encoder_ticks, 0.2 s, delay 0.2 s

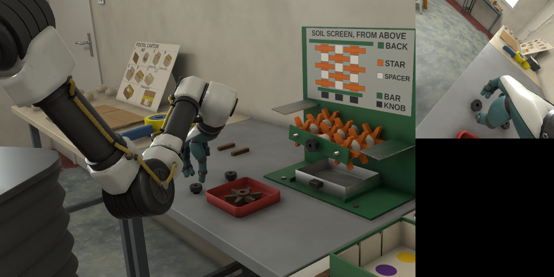R joints 22 15 96 44 -91 -45, 506 -230 50, 0 0 -100, 59 81 0, 39, tips 15 20 124, 23 74 126, 7 74 125, -10 41 66, -22 39 60. Torso joints 365. Base. Camera -504 -651 480, 89 34 -30, 33 -94 -8
2297,2219,3137,2550,1013,1532,39,15,20,124,23,74,126,7,74,125,-10,41,66,-22,39,60,365,0,0,2048

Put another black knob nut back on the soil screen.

2287,2206,3090,2536,1050,1487,25,15,26,124,23,64,126,7,67,125,-10,41,66,-21,39,60,365,0,0,2048
